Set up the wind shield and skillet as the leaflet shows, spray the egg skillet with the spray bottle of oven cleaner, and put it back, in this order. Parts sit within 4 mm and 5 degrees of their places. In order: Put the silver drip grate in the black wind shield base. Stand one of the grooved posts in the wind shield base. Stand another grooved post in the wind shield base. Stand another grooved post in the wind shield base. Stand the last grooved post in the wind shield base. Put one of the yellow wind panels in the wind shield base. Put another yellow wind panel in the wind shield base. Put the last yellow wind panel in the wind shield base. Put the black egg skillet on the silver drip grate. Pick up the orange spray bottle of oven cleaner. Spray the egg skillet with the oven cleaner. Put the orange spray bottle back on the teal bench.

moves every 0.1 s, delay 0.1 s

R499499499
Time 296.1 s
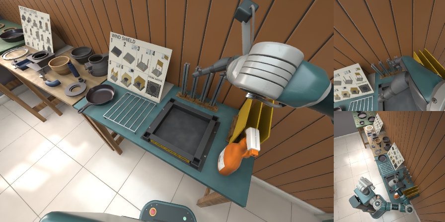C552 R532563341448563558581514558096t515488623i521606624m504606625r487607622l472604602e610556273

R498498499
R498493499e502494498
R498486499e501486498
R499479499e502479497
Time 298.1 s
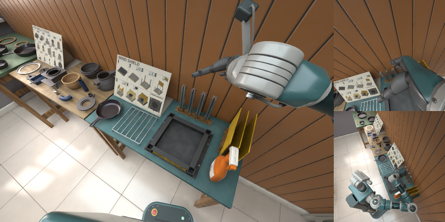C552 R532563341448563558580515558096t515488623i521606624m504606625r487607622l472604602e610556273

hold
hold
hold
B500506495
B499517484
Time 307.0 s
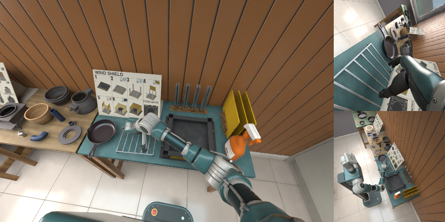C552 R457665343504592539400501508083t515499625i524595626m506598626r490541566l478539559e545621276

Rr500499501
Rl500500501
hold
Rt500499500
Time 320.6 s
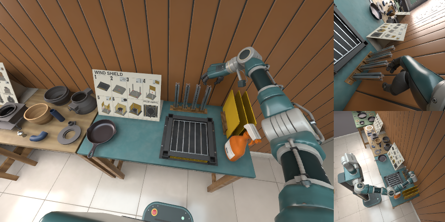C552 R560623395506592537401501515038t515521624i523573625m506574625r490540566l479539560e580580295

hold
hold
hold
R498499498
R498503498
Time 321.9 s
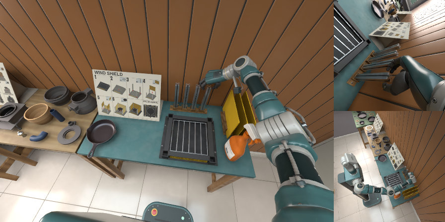C552 R559631394506593538401500514038t515521624i523573625m506574625r490540566l479539560e577583295

Rt500505500i500495500m500494500
Rt500510500i500489500m500489500
Rt500511500i500488500m500488500
Rt500502500i500499500m500498500l500500499
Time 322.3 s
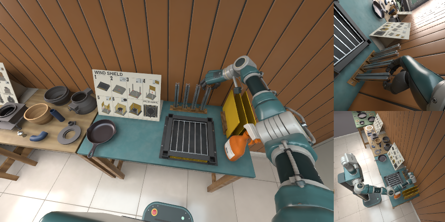C552 R559631394506593537401500514021t515528624i524564626m506564626r490540566l479539560e577583295

Rt501510497i499497498m500496497r500500498l500500498
Rt502521493i499492497m499492496r500500497l501500497
Rt502526491i498487496m499488495r500500497
Rt502524491m499488495r500500497l501501497
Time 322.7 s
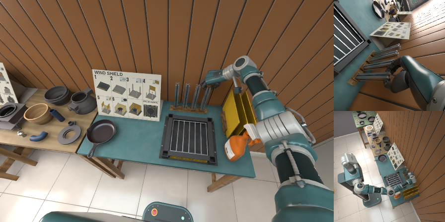C552 R559631394506593537401500514018t516531623i523565625m506564625r490540564l479539557e577583295

Rt502524491i498486496m500487495r500500497
Rr500500497l500500498
Rr500500497l500500498
Rl500500498
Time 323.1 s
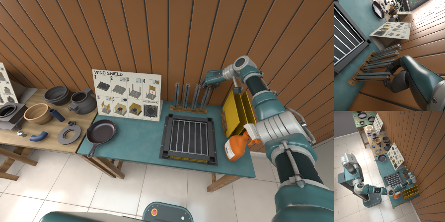C552 R559631394506593537401500514018t516531624i523564625m507563625r490540560l479540554e577583295

Rr500501497l500501498
hold
hold
R498498498r499501499l500501498
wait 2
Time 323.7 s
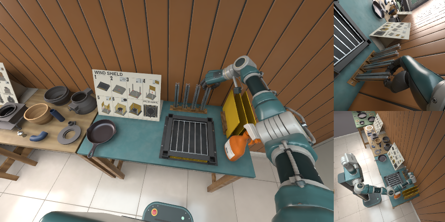C552 R559631394506593537401500514018t516531624i523564625m507564625r490541557l478542551e577583295

Rr500501499
hold
R499496498
R498485498
R498472497e508488500
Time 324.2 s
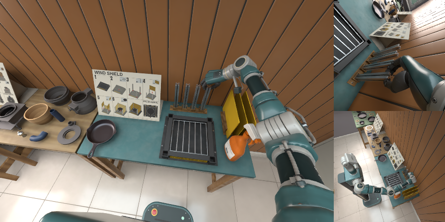C552 R559629394506593537401500514018t516531624i523564625m507564625r490542556l478542551e578583294

R498461489
R499460478
R499473462
R499490449
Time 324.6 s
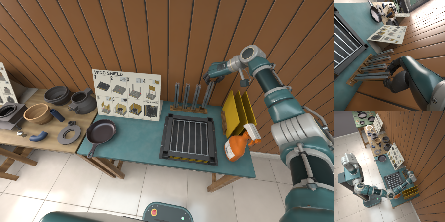C552 R559615386506592538401501514018t516531624i523564625m507563625r490542556l478542551e589582287

R499499443
R499500443
R498500444e530504456
R498500445499501500500e529498455
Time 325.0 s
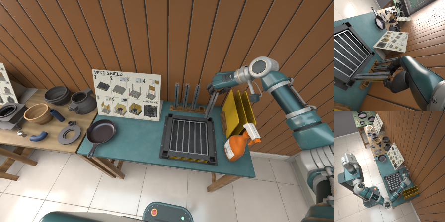C552 R558615363506592538401501514018t516531624i523564625m507564625r490542556l478542551e604586269

R498500444
R499500444
R499500444
R499500444
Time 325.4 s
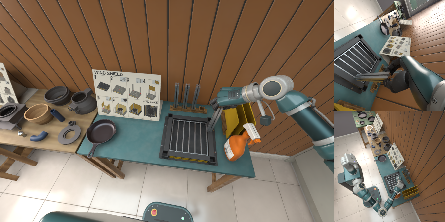C552 R558615340507592538401501515018t516531624i523564625m507564625r490542556l478542551e614583249

R498500444
R498499445500500501500
R498499447
R499500452
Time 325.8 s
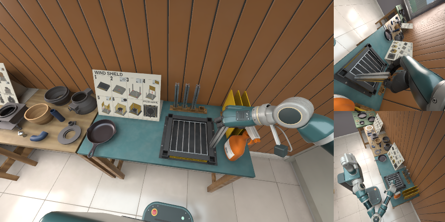C552 R558616317506592538401500515018t516531624i523564625m507564625r490542556l478542551e621571229

R499505467
R498509483
R498510495
R499508499
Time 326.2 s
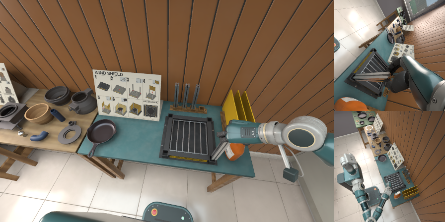C552 R558619308506592538401500515018t516531624i523564625m507564625r490542556l478542551e622562222

R499504499
Rt501525491r500501500
hold
hold
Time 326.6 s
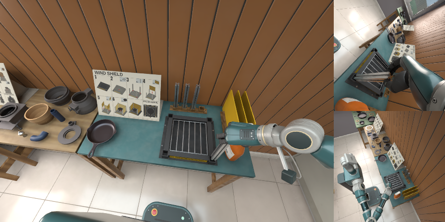C552 R558620308506592538401500515018t515531624i523564625m507564625r490543556l478542551e622563222

hold
hold
R498500500
R498500501
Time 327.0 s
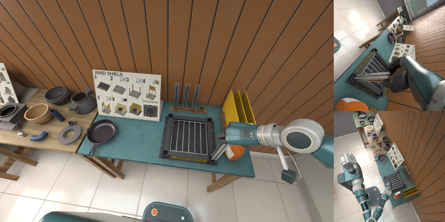C552 R558620308506592538401500515018t515531624i523564625m507564625r490543556l478542551e622563222

hold
hold
hold
R499501499500499500500
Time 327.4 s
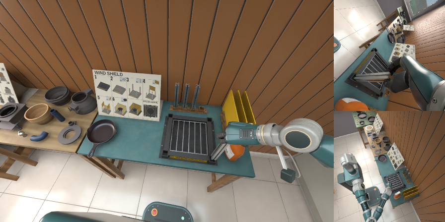C552 R558620309506592538401500515018t515531624i523564625m507564625r490543556l478542551e622563222

R500504499499498501500
R501505499499498501500
R501504499500498501500
R500502499
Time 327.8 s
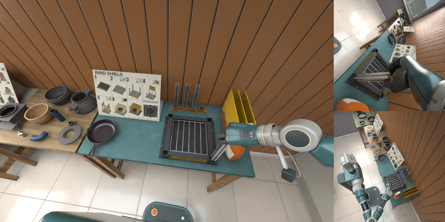C552 R559622308504593537401499512018t515531624i523564625m507564625r490543556l478542551e622564222

hold
hold
R498500499
R497502499
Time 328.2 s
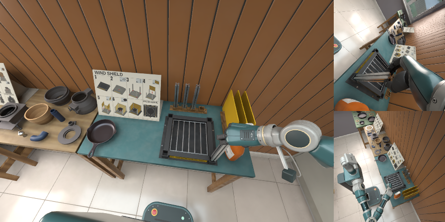C552 R559623308503593537401499512018t515531624i523564625m507564625r490543556l478542551e622564222

R498503499
R498503499
R499504499
R498504499
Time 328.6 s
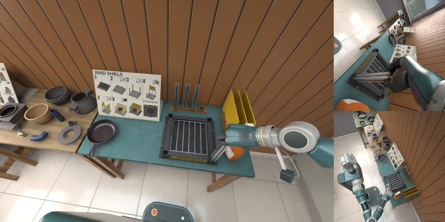C552 R559624308503593537401499512018t515531624i523564625m507564625r490543556l478542551e622565222

hold
hold
hold
R498509499499500500500
R499519500
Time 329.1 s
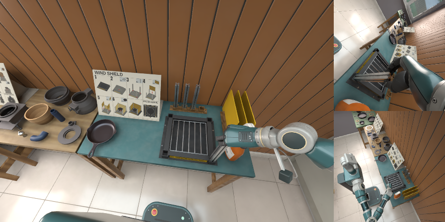C552 R559625308503593537401499512018t515531624i523564625m507564625r490543556l478542551e622566223

R499519500
R499513500
R498506499
hold
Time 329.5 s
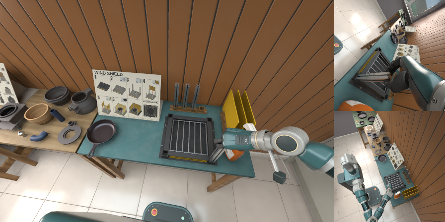C552 R559633309503593536401499512018t515531624i523564625m507564625r490543556l478542551e621569223

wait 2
Rt502519494i499490497m499491497
Rt501507498i500497499m500497499
Rt500499500i500501500m500501500
Rt500499500i500501500
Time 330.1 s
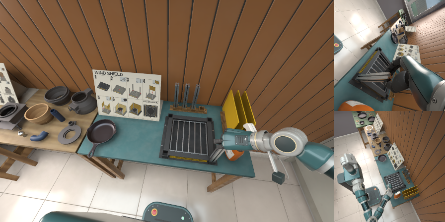C552 R559633309503593536401499512020t515529624i523565625m507565625r490543556l478542551e621569224

Rt500498500i500502500m500502500
Rt500498500i500502500m500502500
Rt500494500i500506500m500506500r500499501l500499501
Rt500493500i500507500m500507500r500500503
R498500499r500499504l501498505
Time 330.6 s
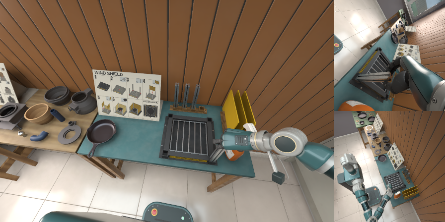C552 R559633309503593536401499512032t515523624i523571625m507571625r490542557l478541551e621569224

Rr500499503l501499504
R498498499r500497504l501498504
R499487500r500498504l501498503
R498475502
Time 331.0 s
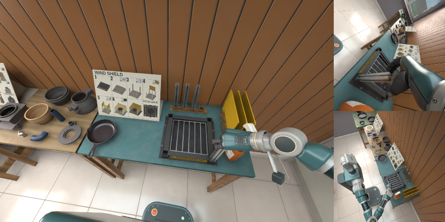C552 R559631309503593536401499512038t515521624i523573625m507573625r490540563l479538557e622568223

R496471513r500500502l500500502
R493473528501500499500r500500502e497517522
R491483542e492531535
R490493549501500499500l500501501e487535543
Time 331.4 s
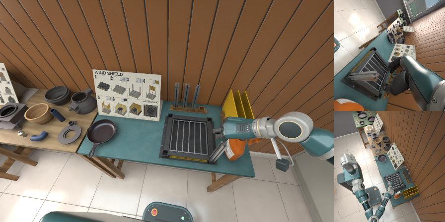C552 R557621319504593537401499512038t515521624i523573625m507573625r490540565l479538559e620574232

R489499551501501499500e483532545
R489500551502501499500
R489499550
R490499550502500499500
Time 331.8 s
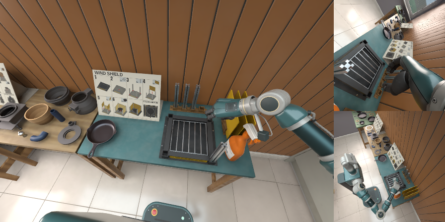C552 R553621341504592538401500513038t515521624i523573625m507573625r490540565l479539559e612587251

R490499551503500499500
R490499551503501499500
R490498551
R489498550502501499500
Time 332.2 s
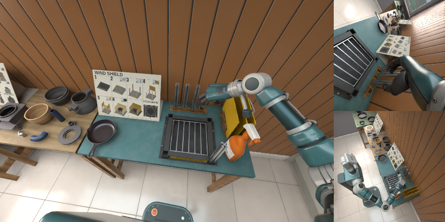C552 R550620363506591540401500513038t515521624i523573625m507573625r490540565l479539559e601590270

R489499551
R490499550502501499500
R490499550503501499500
R491499548
